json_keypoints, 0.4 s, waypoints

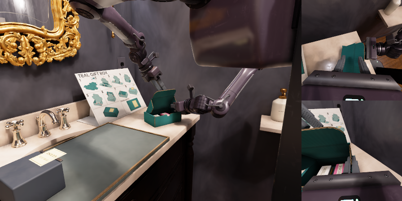R 561 -130 76, 97 6 -24, 5 -100 -2, 2. L 564 -54 180, -3 -57 -82, -99 -8 9, 40. Base. Camera -221 409 344, 86 -44 -24, -46 -89 -3
{"right": {"points": [444.5, -136.8, 104.4, 560.3, -119.1, 76.0, 561.4, -141.1, 75.6]}, "left": {"points": [567.9, 14.8, 278.5, 534.5, -56.1, 182.9, 593.9, -51.5, 177.4]}, "base": [0.0, 0.0, 0.000]}

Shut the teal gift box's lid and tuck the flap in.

{"right": {"points": [444.7, -136.3, 103.9, 560.5, -119.5, 75.3, 561.6, -139.8, 75.0]}, "left": {"points": [548.3, 15.0, 250.3, 515.7, -56.6, 154.9, 575.1, -51.8, 149.7]}, "base": [0.1, -0.1, -0.001]}
